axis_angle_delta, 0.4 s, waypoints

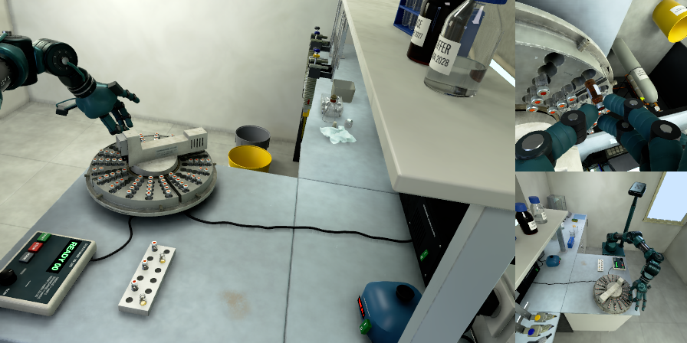R 831 58 1018, 44 -37 -82, 88 33 33, 1, tips 0 -12 144, 35 83 143, 12 10 146, -12 4 145, -35 83 143. Camera -47 -367 1525, 83 5 -55, 13 -99 11

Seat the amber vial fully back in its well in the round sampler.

position: -0.1 -0.1 -0.3; rotation: 0.34 -0.45 -0.83 1.6; gripper: 0.0; thumb: 0.0 0.3 -0.1; index: 0.0 0.1 0.0; middle: 0.0 -0.5 -0.2; ring: 0.0 0.2 0.0; little: 0.0 0.1 0.0
